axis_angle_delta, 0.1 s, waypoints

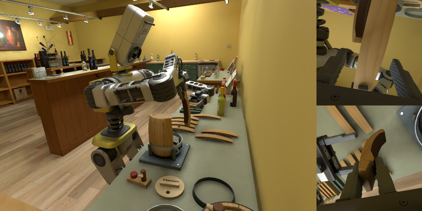R 331 123 300, 18 35 -92, -43 -81 -39, 21. L 355 181 228, -42 -88 -22, 90 -43 1, 70. Base. Camera 557 -791 554, -36 88 -31, 93 37 -5

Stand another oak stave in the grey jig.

right position: 3.1 -6.9 0.6; rotation: -0.19 0.19 -0.96 32.0; gripper: 0.1
left position: 3.9 2.3 -1.1; rotation: 0.42 -0.87 -0.26 25.4
base: 0.0 0.0 0.0
